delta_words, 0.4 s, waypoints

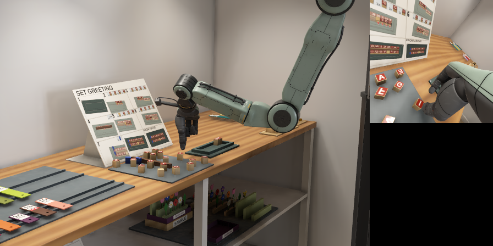R 1 502 2063, 0 100 1, 12 -1 99, 14, tips 19 33 149, 21 80 150, 8 52 89, -14 48 79. Base. Camera 1419, 0 20 98, 100 -1 0

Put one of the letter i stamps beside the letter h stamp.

R left 11 down 6 near 19 cw 5 close 1t500500500i500499500m500500500r500500500 B500500500
